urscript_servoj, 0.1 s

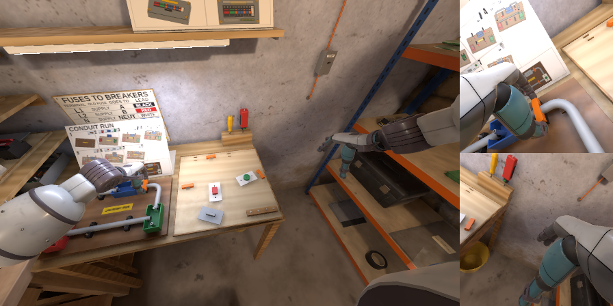R joints -2 130 -25 128 22 -15 104, 501 -480 1064, 0 0 -100, 100 0 0, 119, tips 21 -14 152, 30 130 154, 6 130 155. L joints 32 61 -35 120 32 -69 51, 597 332 917, 0 1 -100, -100 -6 0, 36, tips 22 -19 153, 22 -94 154, 9 -56 79. Torso joints 545. Base. Head -8 45. Camera 140 -11 1526, 70 -10 -71, -14 -99 0
servoj([-0.0338, 2.2716, -0.4393, 2.2362, 0.3887, -0.2671, 1.8214]) # right
rq_move(0) # right
set_thumb([0.021, -0.014, 0.152]) # right
set_index([0.030, 0.130, 0.154]) # right
set_middle([0.006, 0.130, 0.155]) # right
servoj([0.5500, 1.0648, -0.6022, 2.0938, 0.5639, -1.1972, 0.8848]) # left
rq_move(179) # left
set_thumb([0.022, -0.019, 0.153]) # left
set_index([0.022, -0.094, 0.154]) # left
set_middle([0.009, -0.056, 0.079]) # left
set_torso([0.545])
set_base([0.000, 0.000, 0.0000])
set_head([-0.1360, 0.7840])

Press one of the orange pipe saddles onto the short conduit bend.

servoj([0.5502, 1.0647, -0.6024, 2.0934, 0.5649, -1.1975, 0.8842]) # left
rq_move(160) # left
set_thumb([0.022, -0.012, 0.153]) # left
set_index([0.022, -0.102, 0.154]) # left
set_middle([0.009, -0.055, 0.086]) # left
